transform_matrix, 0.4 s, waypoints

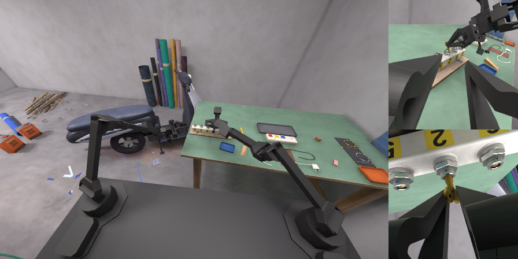R 641 -58 895, 75 3 -66, -2 100 2, 9. L 540 143 947, 45 -89 -6, -89 -45 0, 26. Camera -124 10 1514, 74 8 -66, 11 -99 0
right matrix: -0.657 -0.017 0.754 0.641 0.003 1.000 0.025 -0.058 -0.754 0.019 -0.657 0.895; gripper: 0.009
left matrix: 0.022 -0.894 0.448 0.540 -0.051 -0.449 -0.892 0.143 0.998 -0.003 -0.055 0.947; gripper: 0.026

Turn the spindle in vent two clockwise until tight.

right matrix: -0.478 0.096 0.873 0.641 0.061 0.995 -0.076 -0.058 -0.876 0.017 -0.482 0.901
left matrix: 0.020 -0.899 0.437 0.539 -0.055 -0.438 -0.897 0.144 0.998 -0.006 -0.058 0.947
